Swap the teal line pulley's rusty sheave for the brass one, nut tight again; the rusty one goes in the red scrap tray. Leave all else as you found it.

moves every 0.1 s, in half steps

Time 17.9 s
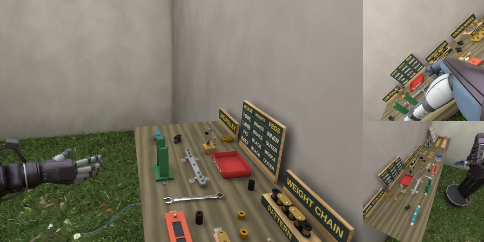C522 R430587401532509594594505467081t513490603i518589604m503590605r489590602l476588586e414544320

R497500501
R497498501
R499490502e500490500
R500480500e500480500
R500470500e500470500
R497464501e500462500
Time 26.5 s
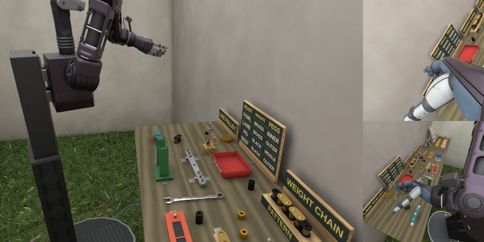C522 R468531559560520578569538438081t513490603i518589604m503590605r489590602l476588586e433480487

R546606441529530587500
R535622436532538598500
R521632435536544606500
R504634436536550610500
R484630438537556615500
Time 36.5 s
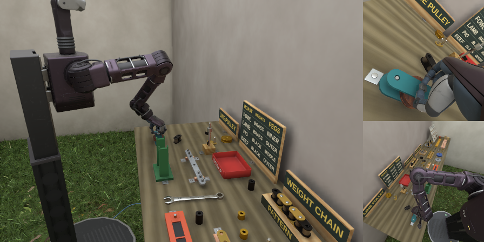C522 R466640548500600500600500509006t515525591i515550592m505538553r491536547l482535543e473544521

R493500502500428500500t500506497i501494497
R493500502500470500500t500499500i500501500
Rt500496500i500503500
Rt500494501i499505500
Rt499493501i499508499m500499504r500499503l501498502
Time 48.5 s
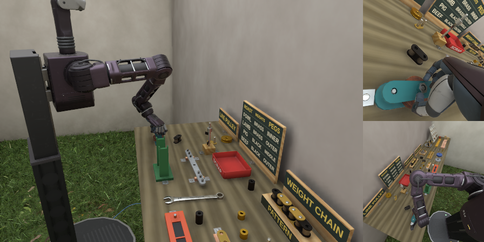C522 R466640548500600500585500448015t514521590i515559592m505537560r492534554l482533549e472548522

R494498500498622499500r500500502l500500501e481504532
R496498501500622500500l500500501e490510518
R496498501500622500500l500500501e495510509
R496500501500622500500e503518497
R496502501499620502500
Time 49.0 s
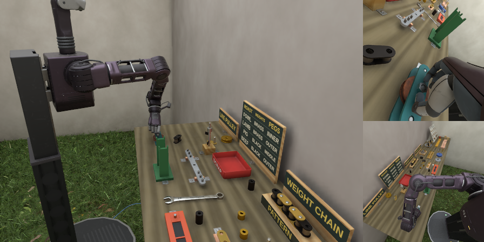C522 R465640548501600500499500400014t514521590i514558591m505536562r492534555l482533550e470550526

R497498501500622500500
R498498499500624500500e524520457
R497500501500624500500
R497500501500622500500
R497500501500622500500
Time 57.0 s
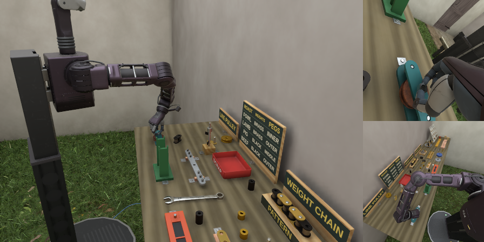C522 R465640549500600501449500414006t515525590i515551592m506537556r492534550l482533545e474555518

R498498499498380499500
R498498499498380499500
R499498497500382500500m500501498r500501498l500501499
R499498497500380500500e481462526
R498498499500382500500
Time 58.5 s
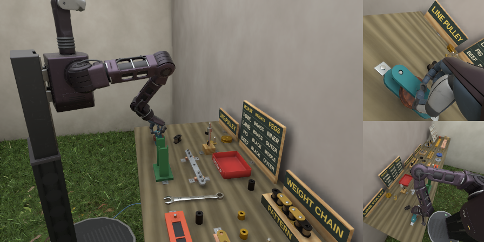C522 R466639548500600500597500526010t515523590i515553592m506538553r492534548l482534544e476544514

R498500499500548500500t499494500i499507499m500499504r500500503l500500501
R498498499500570500500t499498500m500500505r500499503l500500501
R497500501500594500500i500503499m500500505r499501505l501499505e483520539
R496500501500612500500m500500505r500500505e475508551
R496500501501622498500t500501500m500499504l500500503e473500552
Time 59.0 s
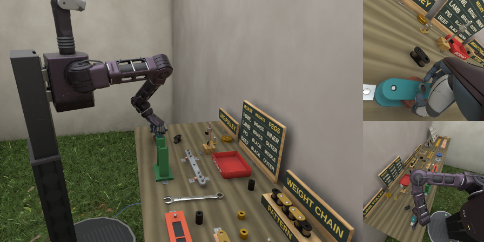C522 R466640548500600500590500457016t514520590i514559591m506537559r492534553l482533548e473548521

R494498500500624500500i500499500m500499504l500500501e477502541
R496498501500622500500r500500501l500500501e486506525
R496498501500622500500r500500501l501499502e494514511
R496498501500624500500l500500501e502518501
R496500501499622502500l500500501
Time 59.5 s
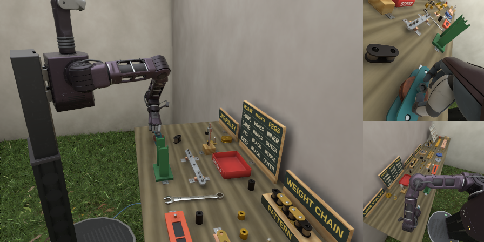C522 R465639548501600500508500400014t514520590i514558591m506536562r492534555l482533550e470550526

R497500501499622502500e516520476
R497502501500620500500
R497498501500622500500
R497498501502624501500
R498500499502622501500
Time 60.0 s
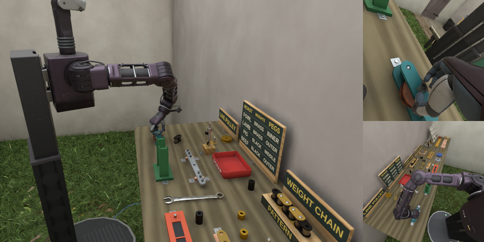C522 R465640549500600500419500441014t514520590i514558591m506536562r492534555l482533550e475554516

R497500501500622500500
R497498501500622500500e528518398
R497498501500622500500
R498498499502622501500
R498498499503618499500t501505500i501495500
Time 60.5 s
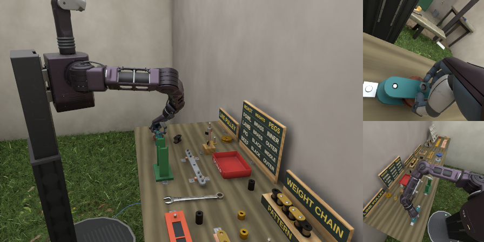C522 R466640549500600500408500539014t514521590i514558591m506536562r492534555l482533550e481556493

R497498501502600501500e503486423
R497498501502574501500e501494446
R496500501500542500500i500495500
hold
R497498501t500497500i499500500
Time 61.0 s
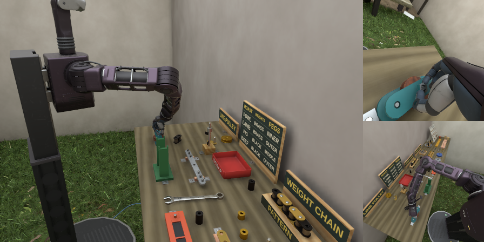C522 R466639549500600500434500576007t515525591i515552592m506536562r492534555l482533550e482553483

Rt500502498i501497498m500500499r500500499l500500499
Rt500507496i501493496m500500497r500500497l500500498
R498500499500488500500t501510496i502490495l501500498
R498500499500466500500m500500497l501500498
R496500499500434500500t501510497i502489495m500500497r500500498l501501498
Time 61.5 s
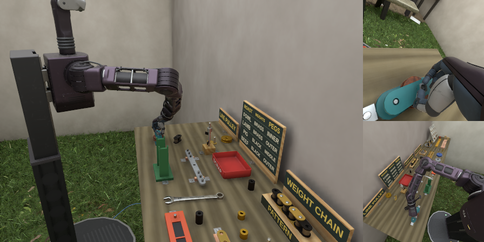C522 R466639549500600500424500565006t515526590i515552591m506537559r492534553l483533548e482555483

R496500501500404500500r500500498l500500498
R496502501500386500500m500500497r500500498l500500498
R496502499500380500500t501510496r500500498l500500498
R496502499500378500500
R496502499500376500500m500500498r500500498l500500498e478494602
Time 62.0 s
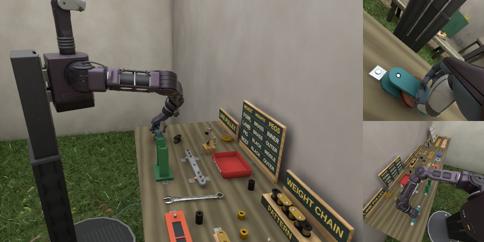C522 R465639549500600501403500477006t515526590i515551592m506537556r492534550l482534545e480560500

R496502499500374500500e470470606
R496502499499376497500e467462598
R496502499499376497500m500501498r499501499l500501499e466462588
R497502497499376497500
R499500497500376500500e472470554
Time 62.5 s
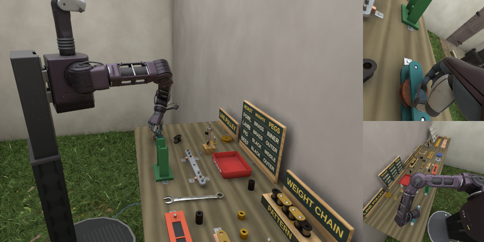C522 R465639548500600500469500405006t516525590i515551591m506538553r491535548l482534543e473553522

R499500497500376500500
R499500497500376500500r500501499l500501499
R499500497501376498500
R501500498500376500500
R501500498500376500500
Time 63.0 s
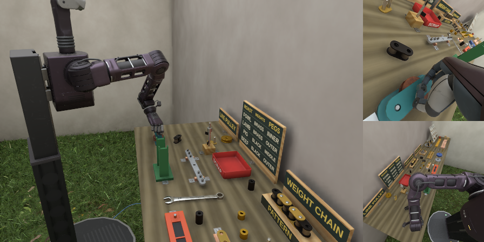C522 R466639548500600500567501426006t516525590i515551592m506538553r491536547l482535542e468545528

R501500498498378499500e500476494
R500500500500378500500e520496464
R500502500500380500500e544514428
R500500500502380501500e547520412
R498500499500406500500t500505498i501494498e536510426
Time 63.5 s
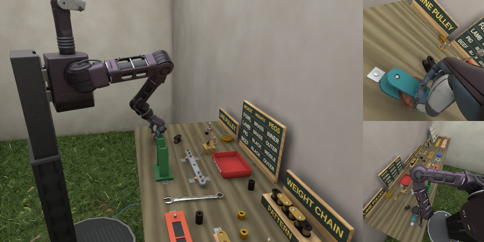C522 R466639548500600500598500517006t516525590i515551592m506538553r491536547l482535542e474544518

R498500499500450500500t500501500i500500501
R498500499500488500500t500498500i500502500
Rt499495501i499504499
Rt499493501i499507499m500499502r500500501l500500501
Rt498496500i499507499m500500505r500497503l501498503
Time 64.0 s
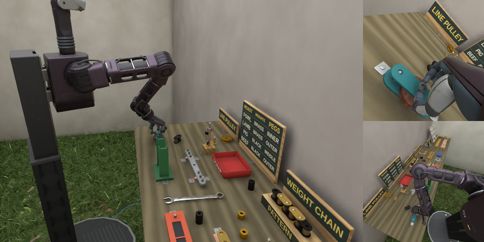C522 R466639548500600500596500529014t515520591i514556591m506537554r491535547l481535543e476544513

Rt499499499i500504500m500500505r500499505l500499503
R497500501500504500500i500501500m500500505l501498505
R497500501500522500500t500501500m500500505r500500502l500499503
R497500501500548500500r500500502
R496500501500580500500l500500501e487522534
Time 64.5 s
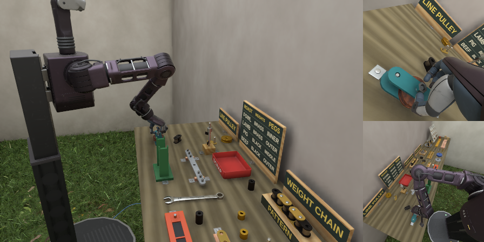C522 R466639548500600500600500509015t514521591i514559591m506537561r492534552l482533548e476546514

R496500501500604500500m499500501r500500502l500500501e478516550
R496498501498618499500l500500501e474504555
R495498503498620499500r500500502l500500501e473502550
R494498500500622500500l501500501e480504536
R494500500500622500500e486510525
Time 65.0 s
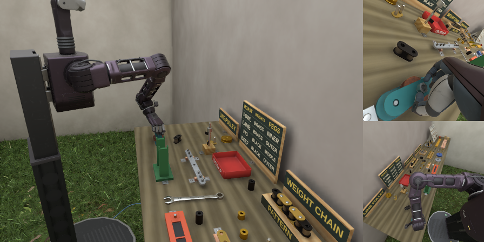C522 R466639548500600501562500422015t514521591i514559591m505537562r492534555l482533549e471548525

R496498501500620500500r500500501l501500501e495512509
R496500501500618500500e499512502
R496500501500618500500
R497500501499618502500
R497500501499618502500e523524461
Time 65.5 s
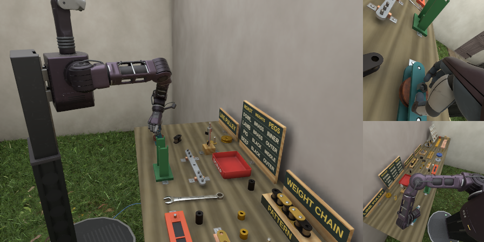C522 R465639549500600500468500405015t514521591i514559591m505537562r492534556l482533550e472552524

R497500501500620500500
R497498501500620500500
R497496501502616501500t500505500i500495501
R498498499502596501500
R498500499500574500500
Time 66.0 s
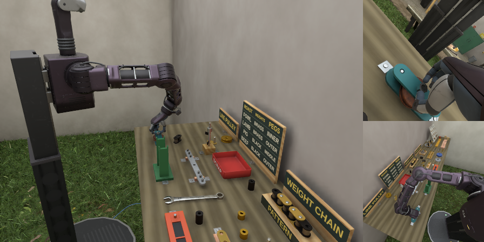C522 R465639549500600500405500469009t514524591i514555592m505537562r492534556l482533550e478555510

R497500501500534500500i501494500
R496500501500498500500t500497499i500498499
R496498501500460500500t500500499i501496498r500500499l500500499
R496500501500434500500t500505497i501494496m501500498r500500497l500500498e484496545
R497498501500418500500t501510496i502490495m501500497
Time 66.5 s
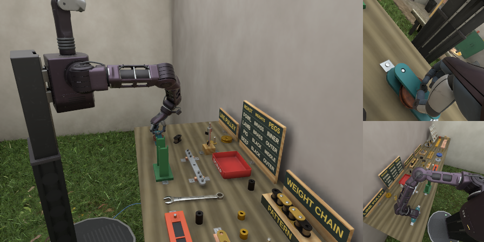C522 R465639549500600500413500451007t514525590i515551591m505537561r492534554l482533549e477555511

R498500499500408500500l501500498
R496500499500406500500t501510496i502490495m500500497r500500498l501500498
R496498499501404498500r500500498
R498498499499406497500i501491496m500500497r500500498l500500498e478480543
R498498499498406499500r500500498l500500498
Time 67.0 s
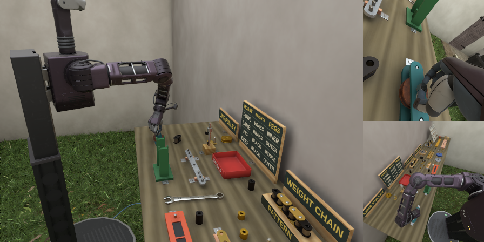C522 R465639548500600500474500404006t514525590i515551591m506537556r492534551l483533546e472552522

R498498499498406499500
R498500499500408500500i502490495m500500498r500500498l500500498
R498500499500418500500
R498498499500432500500e486474519
R498496499500460500500m500501498r500501499l500501499
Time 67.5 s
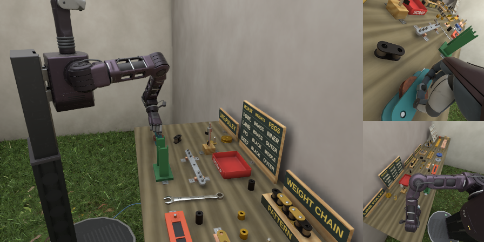C522 R465639548500600500540500408006t514525590i515551591m506537554r492534549l482533544e469547528

R498492499501484498500
R498488499
R498486499
R498482499r500501499l500501499
R497478501
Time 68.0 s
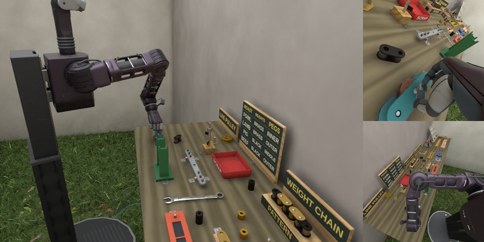C522 R466636548500600500543500410007t514525590i515551591m506538553r492535548l482535543e468543528

R497478501
R497480501
R498488499
hold
hold
hold
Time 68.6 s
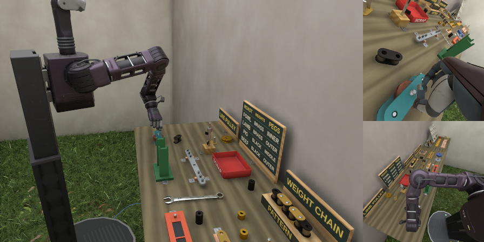C522 R466633548500600500543500410007t514525590i515551591m506538553r492535547l482535542e468541527

R498498493500506500500
R501498484500512500500
R504498468500522500500
R508500456500528500500
R508500448500536500500
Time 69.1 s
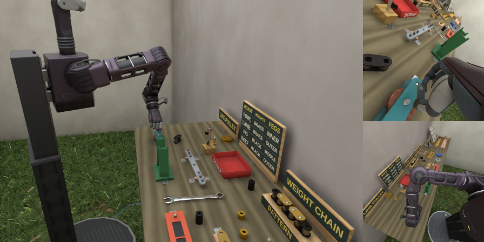C522 R467633542500600500529500404007t514525590i515551591m506538553r492535547l482535542e471540523

R509500444500538500500
R510498442498540499500
R510498442497540501500
R510498442500540500500
R510500442500540500500
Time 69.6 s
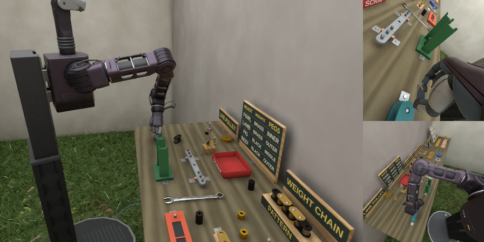C522 R470633528500600500495500400007t514525590i515551591m506538553r492535547l482535542e476540510

R510500442500540500500
R509500444498540499500
R509500446498540499500
R508504450500540500500
R508512456500538500500
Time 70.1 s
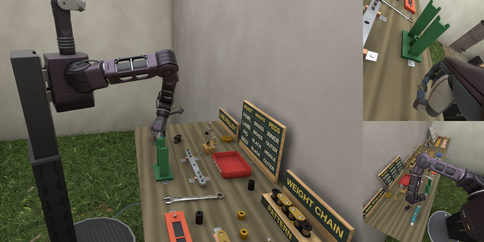C522 R473634514500600500462500407007t514525590i515551591m506538553r492535547l482535542e480540496

R507524464500532500500
R503542476498528499500
R500556487500526500500
R497558495500522500500e505558491
R498548499500516500500
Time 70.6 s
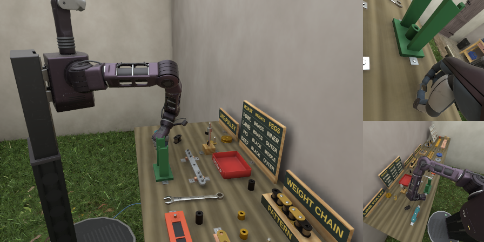C522 R474645510500600500443499418007t514525590i515551591m506538553r492535547l482535542e482549490

R498536499
R497524501501504498500t501508496i501493497r500501500
R497512501t500503499i500498499
Rt500499500i500501500r500499500
Rt500496501i500503500r500499500
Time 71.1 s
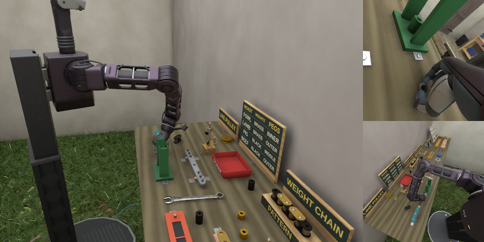C522 R474649510500600500440500420008t514525590i515552592m506538553r492535547l482535542e482554490

Rt500494501i500505500
hold
Rt500499500i499504500m500499503r500500502l500499502
Rt500501499m500499506r500499503l500498504
Rm500498506l500499503
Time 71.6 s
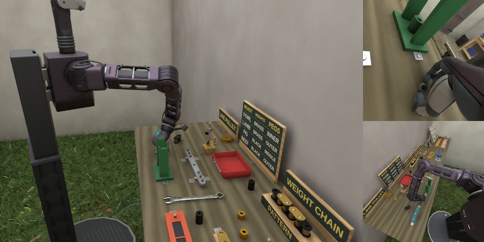C522 R474649510500600500440500420014t514521591i514557592m506537557r492534550l482533545e482554490

Rm500499506r500499505l501499505
Rm500500504
hold
Rm500501502r500500502
Rl500500501
R497492501500502500500t499493501i499507500
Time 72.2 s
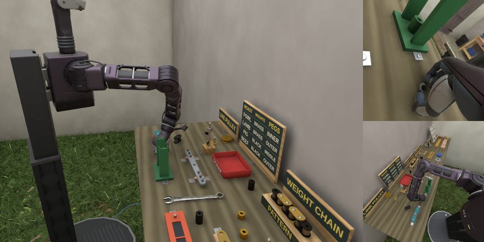C522 R474649510500600500440500420014t514521590i514558592m506537562r492534555l482533549e482554490

R497478501500508500500r499500501l500500501
R497458501500518500500t499494500
R496438505500528500500
R493436521500536500500
R489446549499540502500
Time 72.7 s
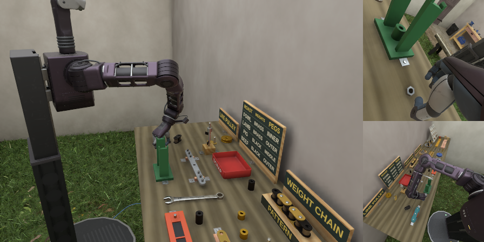C522 R473638512500600500425500433024t513514590i513565592m506537562r491534555l482533550e482548485

R481468578499542502500
R479486600499542502500
R475498612500542500500
R474500615500542500500
R476502608500540500500
